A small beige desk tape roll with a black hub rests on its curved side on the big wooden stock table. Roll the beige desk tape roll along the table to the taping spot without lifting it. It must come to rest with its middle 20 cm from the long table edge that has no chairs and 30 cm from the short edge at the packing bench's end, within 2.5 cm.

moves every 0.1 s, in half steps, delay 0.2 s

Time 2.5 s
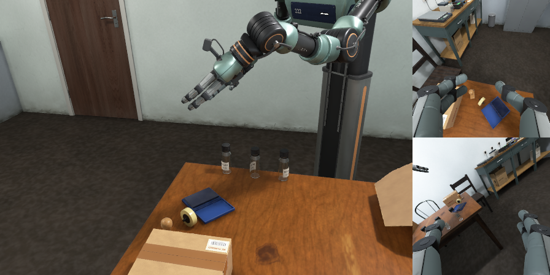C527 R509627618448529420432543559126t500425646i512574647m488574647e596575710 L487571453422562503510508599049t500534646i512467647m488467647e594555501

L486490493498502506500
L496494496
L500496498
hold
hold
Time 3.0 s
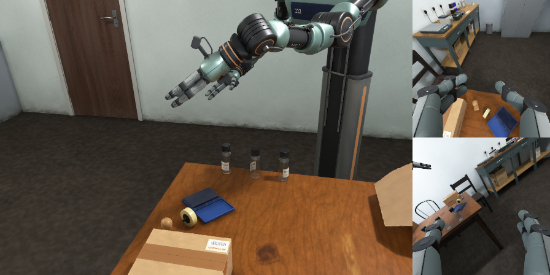C527 R509627618448529420432543559126t500425646i512574647m488574647e596575710 L480568450418557504513511599049t500534646i512467647m488467647e588544500

hold
hold
hold
L506496504
hold
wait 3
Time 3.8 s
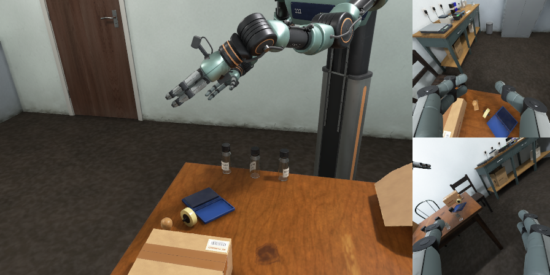C527 R509627618448529420432543559126t500425646i512574647m488574647e596575710 L480568450418557504513511599049t500534646i512467647m488467647e588544500

R502502502 L504500500
R502510502e500512500 L504508500e498506498
R502518502e498522500 L502518502e498516500
R502526502e498530502 L502526502e498526500
R502530500e498534500 L502530502e498530500
R502540500e500542498 L504538502e500536500
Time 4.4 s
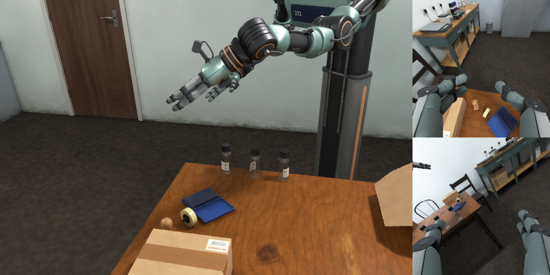C527 R509630618448529420432543559126t500425646i512574647m488574647e596577710 L480571450418557504513511599049t500534646i512467647m488467647e588546500

R502546502e502546494 L504544502e500540500
R502548502e502546494 L502548502e498540500
R502544502e500546496 L502544502e498538500
R500540502e498544500 L502540502e498538500
R500538502e498542502 L504536502e498538498
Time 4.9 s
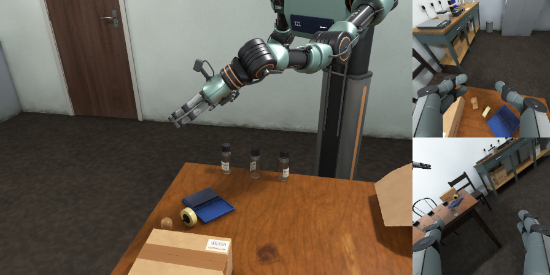C527 R509642618448529420432543559126t500425646i512574647m488574647e596588709 L480583450418557504513511599049t500534646i512467647m488467647e588557500

R502540502e498542500 L504538502e498538498
R502540502e500544498 L504542502e498538500
R502540500e500542498 L502540500e498536500
R502538500e498542500 L502538500e498536500
R502538502e498542500 L502536502e498538500
